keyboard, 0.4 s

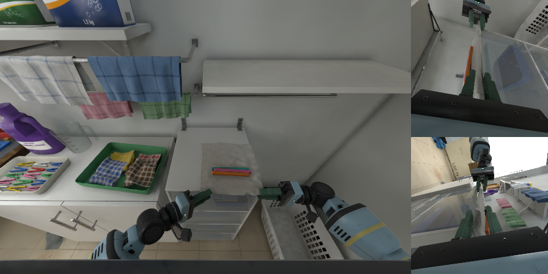R 213 512 234, -100 5 4, -5 -100 0, 29. L 8 512 231, 82 20 53, -16 98 -12, 19. Base. Head 0 43. Camera 1397, 0 68 73, 100 0 0

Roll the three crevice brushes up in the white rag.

L> a10 r1 w2
